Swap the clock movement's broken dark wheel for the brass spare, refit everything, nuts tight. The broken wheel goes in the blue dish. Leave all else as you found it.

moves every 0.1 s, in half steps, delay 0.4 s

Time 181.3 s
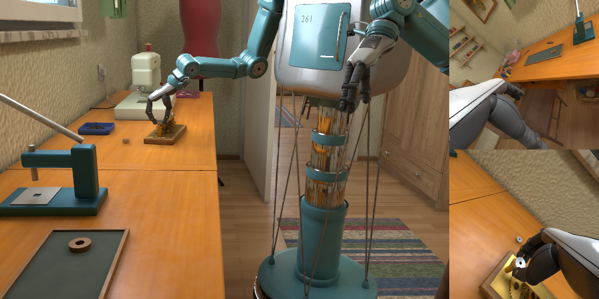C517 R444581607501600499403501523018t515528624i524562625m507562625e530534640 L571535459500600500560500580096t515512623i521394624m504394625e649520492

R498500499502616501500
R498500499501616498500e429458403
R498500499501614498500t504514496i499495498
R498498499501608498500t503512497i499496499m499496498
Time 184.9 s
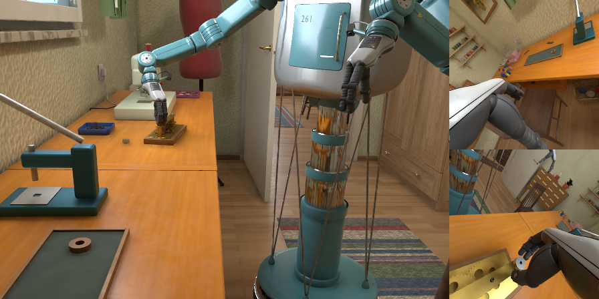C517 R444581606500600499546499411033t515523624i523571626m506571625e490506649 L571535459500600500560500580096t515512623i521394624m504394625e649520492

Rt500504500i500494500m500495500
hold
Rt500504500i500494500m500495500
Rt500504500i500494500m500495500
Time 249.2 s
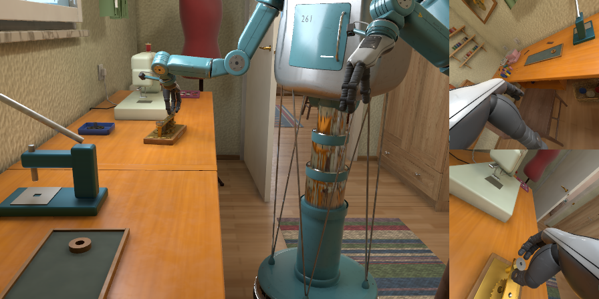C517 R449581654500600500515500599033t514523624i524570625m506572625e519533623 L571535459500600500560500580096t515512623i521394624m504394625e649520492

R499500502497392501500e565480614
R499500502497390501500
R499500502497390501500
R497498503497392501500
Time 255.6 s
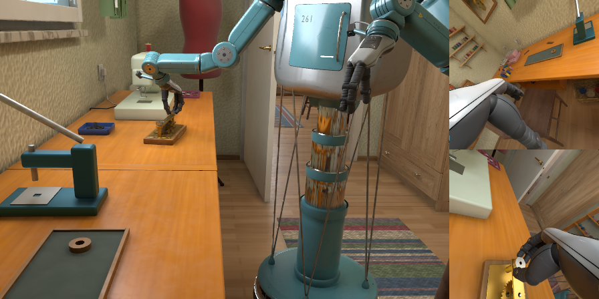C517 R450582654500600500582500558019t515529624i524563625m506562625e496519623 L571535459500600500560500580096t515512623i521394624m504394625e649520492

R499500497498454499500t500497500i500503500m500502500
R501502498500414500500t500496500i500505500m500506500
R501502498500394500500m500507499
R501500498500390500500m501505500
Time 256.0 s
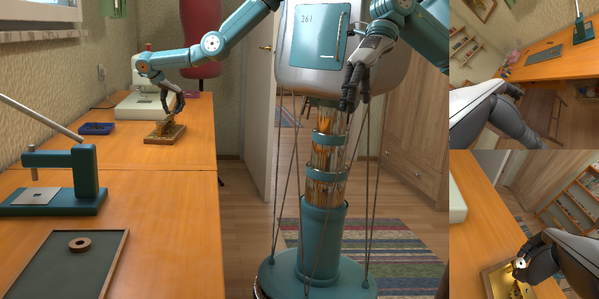C517 R449582654500600500591500542022t515527624i524564625m506564625e494517624 L571535459500600500560500580096t515512623i521394624m504394625e649520492

R501500498500392500500i500502500
R501502498500392500500e601540554
R500500500500392500500e597526583
R500500500498390499500
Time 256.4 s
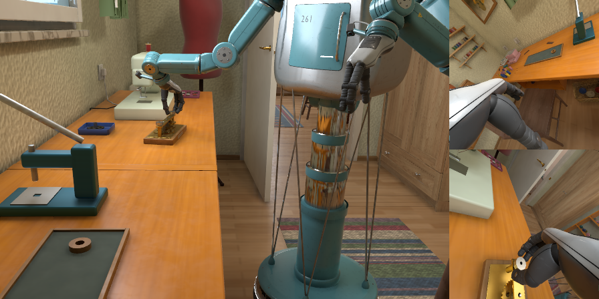C517 R449582654500600500552500586031t515523624i524569625m506570625e511529622 L571535459500600500560500580096t515512623i521394624m504394625e649520492

R500500500498390499500e581498602
R499500502500392500500
R499500502499392502500
R499500502497392501500e536446626
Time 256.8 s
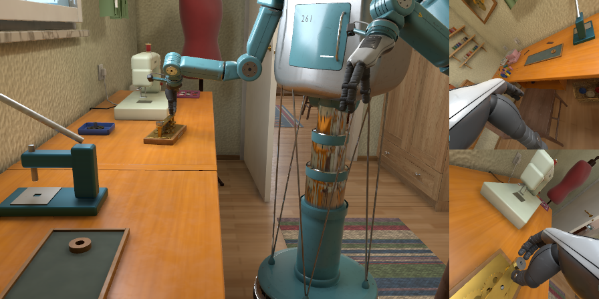C517 R449582654500600501476499597033t515523624i524570625m507571625e531535637 L571535459500600500560500580096t515512623i521394624m504394625e649520492

R499500502497392501500
R497498503498394499500
R497498503498404499500
R497498503496414500500
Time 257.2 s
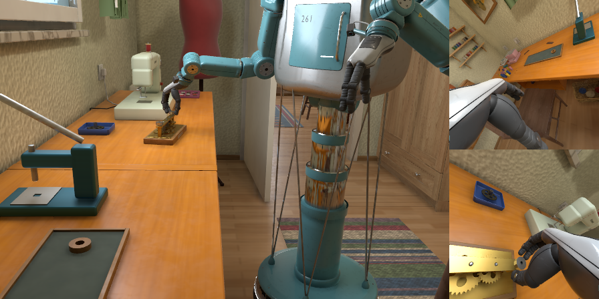C517 R450582653500600501414500552033t515523624i524570625m507571625e543529660 L571535459500600500560500580096t515512623i521394624m504394625e649520492

R497498503496424500500
R496496505498434499500e421400546
R493498506500444500500
R492496508500446500500e467486496
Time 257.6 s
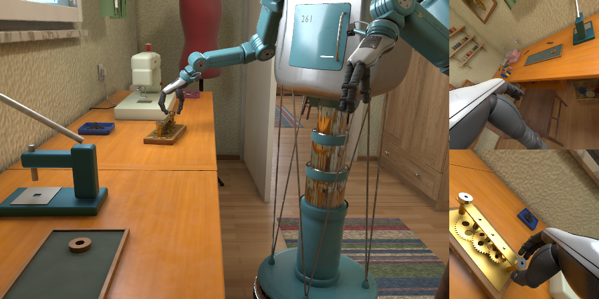C517 R450582653500600501402501481033t515523624i524570625m507571625e537509683 L571535459500600500560500580096t515512623i521394624m504394625e649520492

R493498506500438500500e486532478
R498498499497424501500e478546466
R499498497497410501500
R499498497500400500500
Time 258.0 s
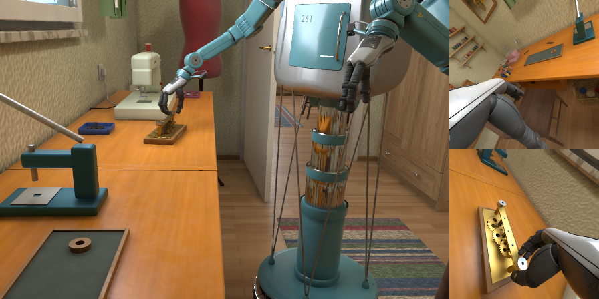C517 R450582654500600501420501439033t515523624i524570625m507571625e524496689 L571535459500600500560500580096t515512623i521394624m504394625e650520492

R498500499500394500500
R497500501500396500500
R497498503502402501500
R498496504503436499500
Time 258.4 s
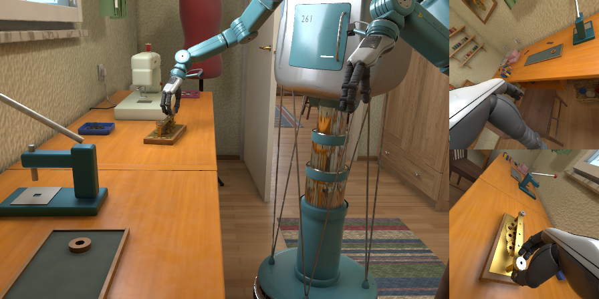C517 R450582653500600500465500406033t515523624i524570625m507571625e516503680 L571535459500600500560500580096t515512623i521394624m504394625e649520492

R499496502503472499500
R501500503
hold
hold
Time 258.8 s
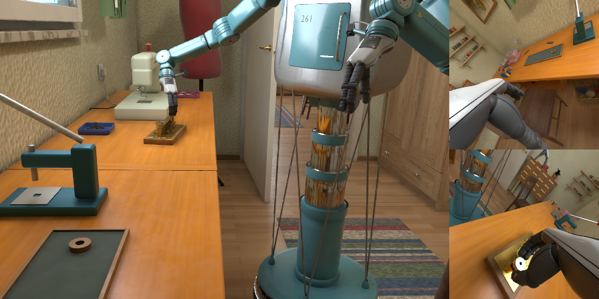C517 R449582653499600499534499406033t515523624i524570625m507571625e499503667 L571535459500600500560500580096t515512623i521394624m504394625e649520492

R499500502
R500500504t500503500i500499500m500497500
Rt500505500i500497500m500495500
Rm500495500
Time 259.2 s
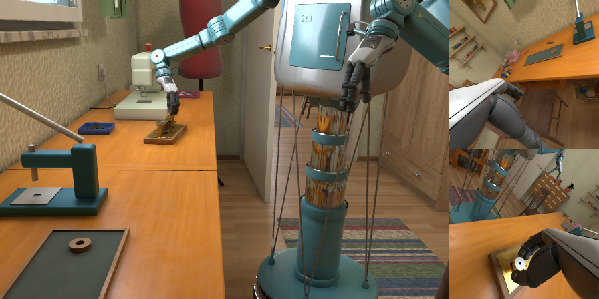C517 R449582653500600500540500408033t515523624i524570625m507571625e498503666 L571535459500600500560500580096t515512623i521394624m504394625e649520492

Rt500504500i500497500m500495500
Rt500504500i500497500m500495500
Ri500497500m500495500
Rt500499500i500497500m500500499
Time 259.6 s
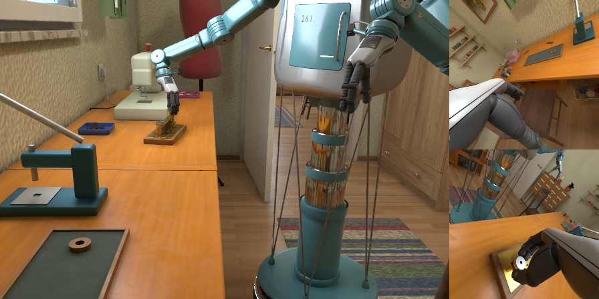C517 R449582654500600500540500408026t515527624i524568625m507567625e498503666 L571535459500600500560500580096t515512623i521394624m504394625e649520492

Ri500497500m500501499
Rt500501500i500501500m500498499
Rt501506499i500499500m500495499
Rt501510498i499497499m500493499
Rt501506499i500498500m500496499
R500502500500506500500t500506498m499495498
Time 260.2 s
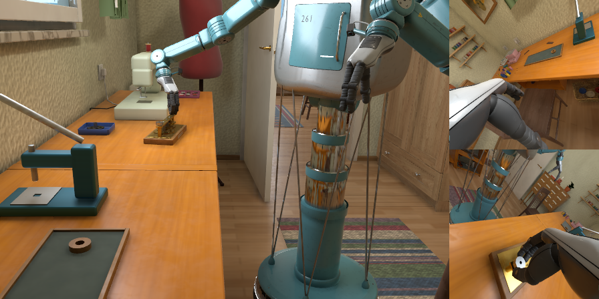C517 R449582654500600500540500408020t515530624i524565625m507564625e498503666 L571535459500600500560500580096t515512623i521394624m504394625e649520492

R500502500500540500500t500508498i500497499
R500502500500576500500m499494498
R502500501500598500500t501510498i499496499
R502500501500606500500t502511497m500494498
R500500500500606500500t502512497i499496499e589486560
R499500502499604502500e569470552
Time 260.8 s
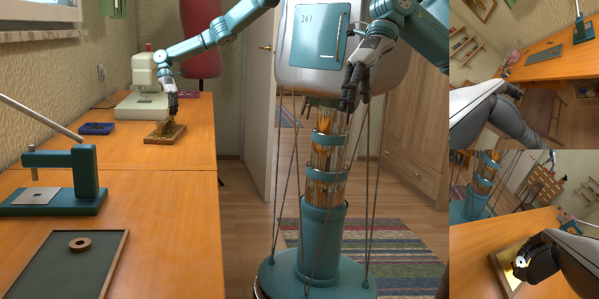C517 R449582654500600500514500401019t514530624i524564625m506563625e505503673 L571535459500600500560500580096t515512623i521394624m504394625e649520492

R499500502499590502500
R500500500499570502500i499495499
R499500497499556502500e510474517
R500500496497550501500e532518501
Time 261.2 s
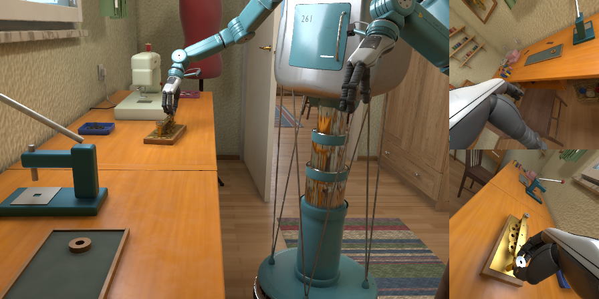C517 R450582654501600501443501418018t515531624i524565625m506563625e522500685 L571535459500600500560500580096t515512623i521394624m504394625e650520492

R499500497497556501500t501509498i499496499
R498500499499566502500t501511497i499496499
R498500499502576501500
R498500499500588500500
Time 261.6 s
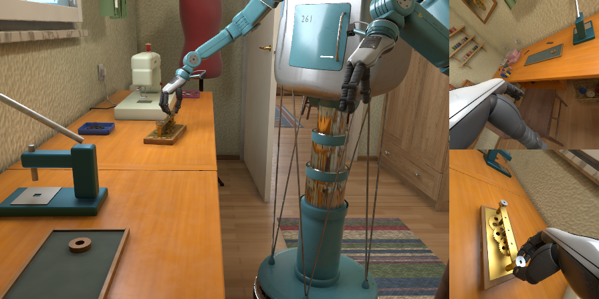C517 R450582654501600500413501450018t515531624i524564625m506563625e526496689 L571535459500600500560500580096t515512623i521394624m504394625e649521492

R498500499500600500500
R497502501502608501500
R497502501502610501500
R498500499500610500500
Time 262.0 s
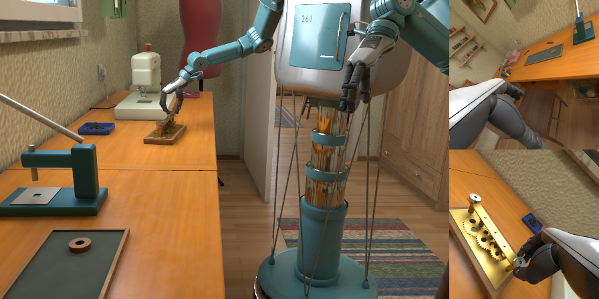C517 R450582654500600500400500500018t515530624i524564625m506563625e541516678 L571535459500600500560500580096t515512623i521394624m504394625e649520492

R498500499501610498500e441536382
R497502501501610498500
R497500501501610498500
R498500499501610498500
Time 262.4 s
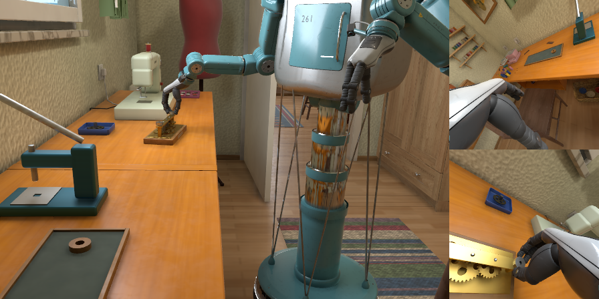C517 R450582654499600499428500569018t514529624i523563625m506562625e540533651 L571535459500600500560500580096t515512623i521394624m504394625e649520492

R498500499501610498500t503514496
R498500499501610498500e393458450
R497500501501610498500
R499500502501610498500
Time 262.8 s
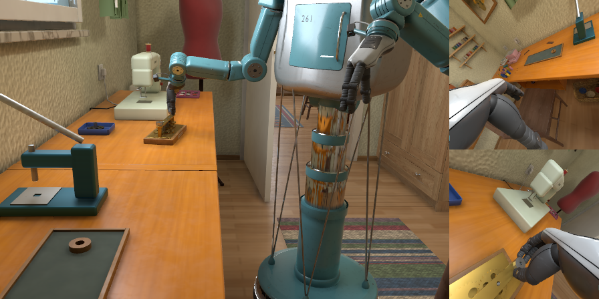C517 R450582654499600499498501600018t513529624i523563625m506562625e524534631 L571535459500600500560500580096t515512623i521394624m504394625e649520492

R499500502499608497500t504513497
R498500499499582497500t502506499i500499500m500498499
R498500499498542499500t500499500i500501500m500499500
R500500500m500501500
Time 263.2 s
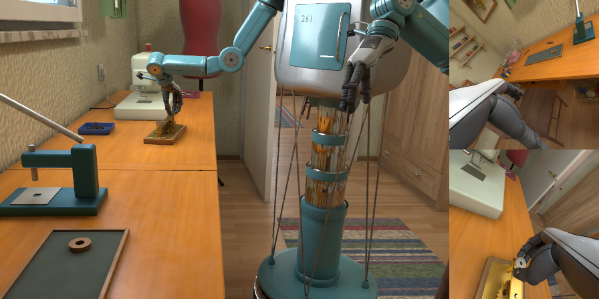C517 R450582654499600500569500572018t513529624i523563625m506562625e503524623 L571535459500600500560500580096t515512623i521394624m504394625e650520492

R500500500498502499500t501498500i500502500m500501500
R498500499498472499500t501498500i500503500m500502500
R498500499498428499500t501497500i500504500m500503500
R501500498500396500500t501496500i500505500m500507500
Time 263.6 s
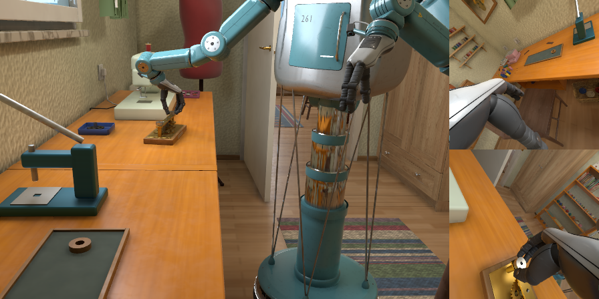C517 R450582654499600501591500542021t512527624i523563625m506563625e494516625 L571535459500600500560500580096t515512623i521394624m504394625e650520492

R502500496500386500500t502497500
R502502496500386500500m500504500e607560535
R501502498500386500500
R500502500500386500500i500501500
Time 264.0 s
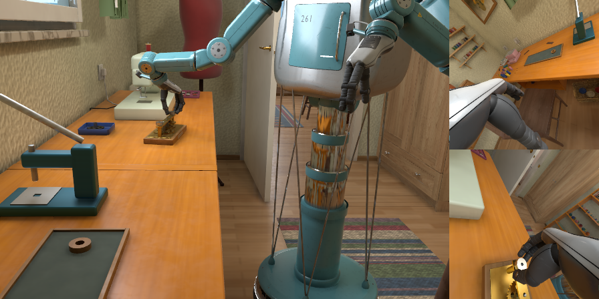C517 R449582655500600500566500576028t513524624i523568625m506567625e504525623 L571535459500600500560500580096t515512623i521394624m504394625e649520492

R500500500498386499500
R500500500498384499500e587498600
R499500502499384502500
R499500502499386502500
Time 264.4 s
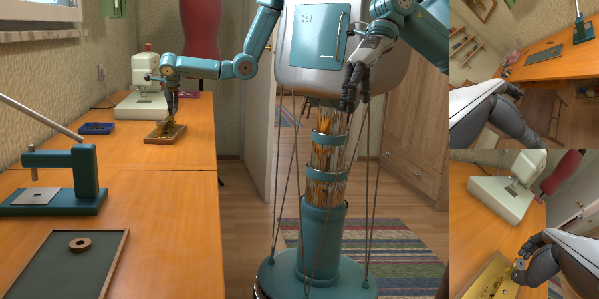C517 R449582654500600500489500599033t515523624i523570625m506571625e526535632 L571535459500600500560500580096t515512623i521394624m504394625e649520492

R497498501497386501500e535442634
R497498501498386499500
R497498501498386499500
R497498503496400500500
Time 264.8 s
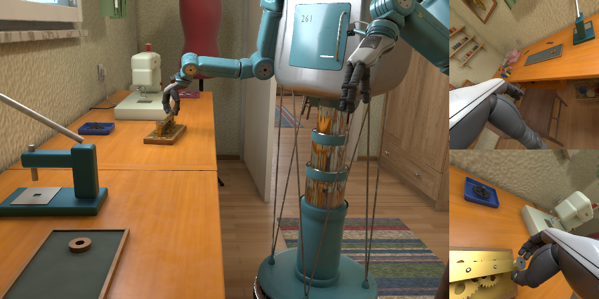C517 R450582654500600501419500559033t515523624i523571625m506571625e542532654 L571535459500600500560500580096t515512623i521394624m504394625e649520492

R497498503496422500500
R497498503496436500500
R496498505498442499500e432420535
R495498506500444500500e446450513
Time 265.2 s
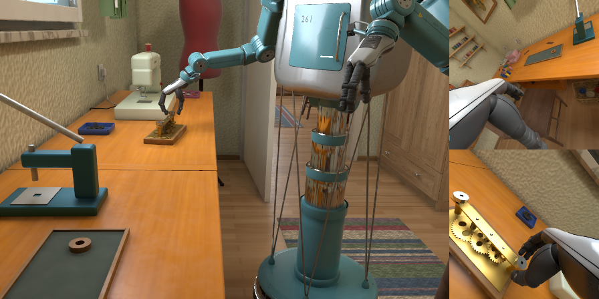C517 R450582653501600501401501484033t515523624i523571625m506571625e539513680 L571535459500600500560500580096t515512623i521394624m504394625e649521492

R493498506500444500500e467488496
R495496502499442502500e484524482
R496496498497440501500
R498500499500422500500
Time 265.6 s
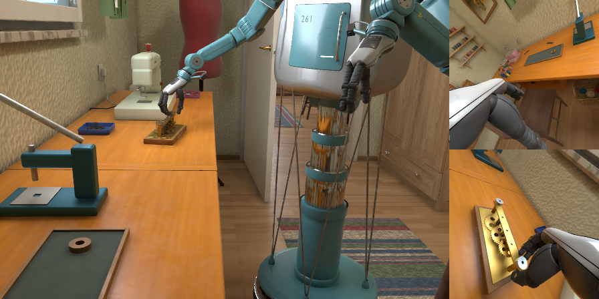C517 R450582654501600501418501443033t515523624i523571625m506571625e526497689 L571535459500600500560500580096t515512623i521394624m504394625e650520492

R498500499500404500500
R498498499500424500500
R497498501500466500500
R501500503
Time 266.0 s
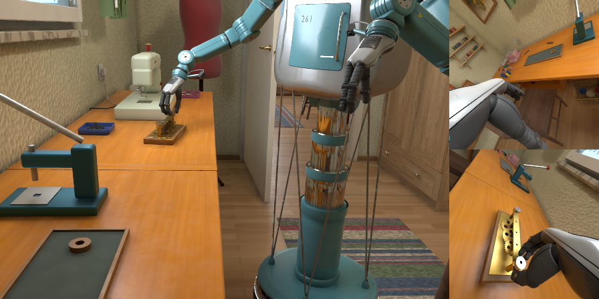C517 R450582654500600500451500413033t515523624i523571625m506571625e521502684 L571535459500600500560500580096t515512623i521394624m504394625e649520492

hold
hold
Rt500505500i500497500m500495500
Ri500496500
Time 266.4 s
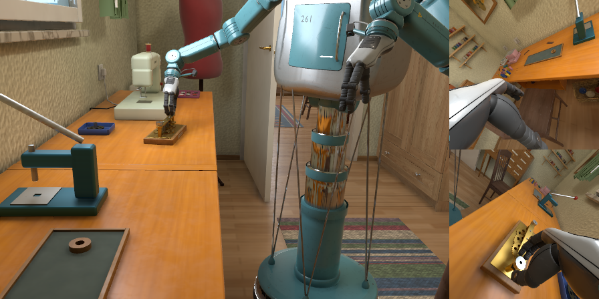C517 R449582654500600500483500401033t515523624i523571625m506571625e513503679 L571535459500600500560500580096t515512623i521394624m504394625e649520492

Rt500505500m500495500
Rt500504500i500496500m500495500
Rt500504500i500496500m500495500
Rt500504500m500495500
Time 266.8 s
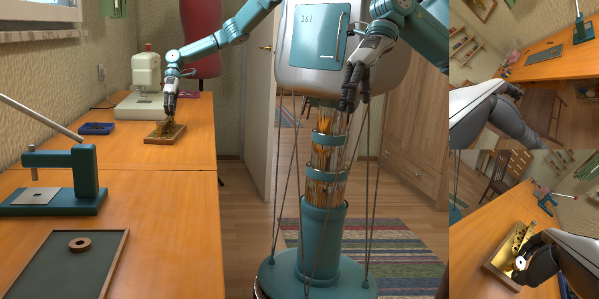C517 R449582654500600500483500402027t515526624i523568625m506568625e513503679 L571535459500600500560500580096t515512623i521394624m504394625e649520492

Rt500502499i501500500m500499499
Rt501510497i500497499m500496498
Rt502518494i499493498m500492496
Rt502520493i498491497m500490496
R501500498500514500500i498490497m500490496
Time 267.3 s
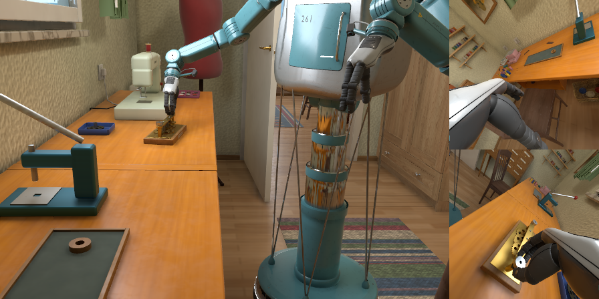C517 R449582654500600500483500402019t515530624i524565625m506564625e513503679 L571535459500600500560500580096t515512623i521394624m504394625e649520492

R501500498500552500500t502519494
R503500499500580500500
R502498501500584500500
R500500500500578500500
R501500498500572500500e540492518
R502500496499570502500e550524500
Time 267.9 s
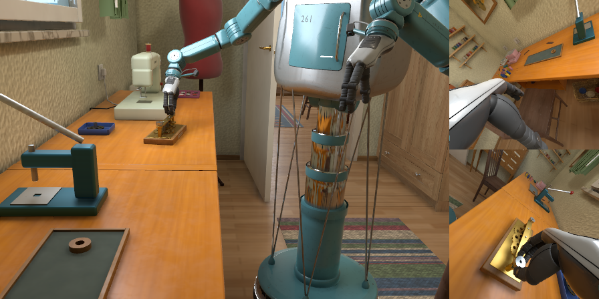C517 R449582654500600500460501408017t514531624i523564625m506562625e521502683 L571535459500600500560500580096t515512623i521394624m504394625e649520492

R501500498499568502500
R499498497499574502500t505519493e568582451
R499498497500586500500
R498500499500596500500
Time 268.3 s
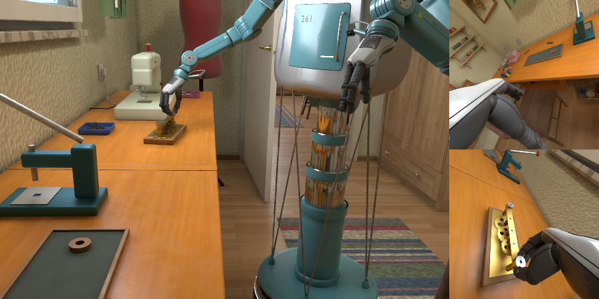C517 R450582654501600501419501442017t514531624i523564625m506562625e530502687 L571535459500600500560500580096t515512623i521394624m504394625e649521492

R498500499502602501500
R497498497502604501500
R496498498502606501500
R496498498502604501500
